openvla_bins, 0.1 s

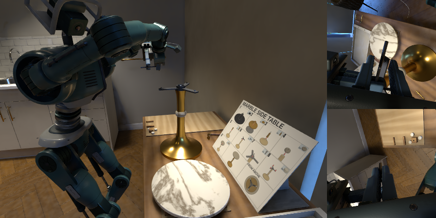R -27 -210 896, -4 44 90, 12 89 -43, 5. L -76 -218 896, 10 90 -42, -3 42 91, 26. Base. Camera 559, -4 -94 -35

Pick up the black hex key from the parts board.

128 128 128 128 127 125 0 127 121 131 128 128 128 60 128 128 128
